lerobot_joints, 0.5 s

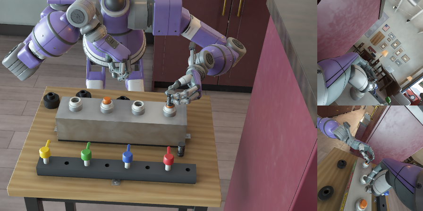R joints 117 23 -43 106 86 -98 11, 473 1 1039, 0 0 -100, 41 91 0, 5, tips 15 37 124, 24 57 125, 6 57 125, -10 40 66. L joints 36 60 -2 138 28 -31 120, 517 167 990, 47 -88 -12, -88 -46 -7, 16, tips 16 -31 124, 24 -63 126, 5 -62 125, -11 -43 56. Torso joints 286. Base. Camera 1550 -22 1789, -77 11 -63, 10 99 5
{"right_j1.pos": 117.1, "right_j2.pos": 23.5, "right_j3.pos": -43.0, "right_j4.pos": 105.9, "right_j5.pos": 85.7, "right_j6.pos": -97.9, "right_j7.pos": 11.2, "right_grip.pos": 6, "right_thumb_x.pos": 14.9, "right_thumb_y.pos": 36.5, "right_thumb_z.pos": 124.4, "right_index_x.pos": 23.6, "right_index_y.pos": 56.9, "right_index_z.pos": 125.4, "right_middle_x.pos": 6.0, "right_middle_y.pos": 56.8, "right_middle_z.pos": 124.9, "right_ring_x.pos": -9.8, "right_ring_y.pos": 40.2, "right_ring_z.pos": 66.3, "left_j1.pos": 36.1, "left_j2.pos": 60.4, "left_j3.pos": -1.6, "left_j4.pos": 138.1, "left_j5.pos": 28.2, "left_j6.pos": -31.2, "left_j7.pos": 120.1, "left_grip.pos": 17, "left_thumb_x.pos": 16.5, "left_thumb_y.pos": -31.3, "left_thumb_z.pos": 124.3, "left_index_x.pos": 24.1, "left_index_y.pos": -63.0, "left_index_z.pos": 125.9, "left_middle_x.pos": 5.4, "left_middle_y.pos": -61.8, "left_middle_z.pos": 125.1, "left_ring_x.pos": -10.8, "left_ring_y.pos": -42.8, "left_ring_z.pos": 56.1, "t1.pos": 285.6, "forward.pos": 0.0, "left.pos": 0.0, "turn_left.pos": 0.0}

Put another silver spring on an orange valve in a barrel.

{"right_j1.pos": 117.1, "right_j2.pos": 23.5, "right_j3.pos": -43.0, "right_j4.pos": 105.8, "right_j5.pos": 85.7, "right_j6.pos": -97.9, "right_j7.pos": 11.1, "right_grip.pos": 6, "right_thumb_x.pos": 15.1, "right_thumb_y.pos": 36.3, "right_thumb_z.pos": 123.9, "right_index_x.pos": 23.6, "right_index_y.pos": 56.9, "right_index_z.pos": 125.4, "right_middle_x.pos": 6.0, "right_middle_y.pos": 56.9, "right_middle_z.pos": 125.0, "right_ring_x.pos": -9.8, "right_ring_y.pos": 40.2, "right_ring_z.pos": 66.4, "left_j1.pos": 34.9, "left_j2.pos": 59.6, "left_j3.pos": -1.9, "left_j4.pos": 137.5, "left_j5.pos": 27.3, "left_j6.pos": -30.4, "left_j7.pos": 119.4, "left_grip.pos": 2, "left_thumb_x.pos": 16.4, "left_thumb_y.pos": -52.2, "left_thumb_z.pos": 117.3, "left_index_x.pos": 23.0, "left_index_y.pos": -53.4, "left_index_z.pos": 123.2, "left_middle_x.pos": 5.2, "left_middle_y.pos": -51.6, "left_middle_z.pos": 120.8, "left_ring_x.pos": -10.8, "left_ring_y.pos": -42.9, "left_ring_z.pos": 56.1, "t1.pos": 285.5, "forward.pos": 0.0, "left.pos": 0.0, "turn_left.pos": 0.0}
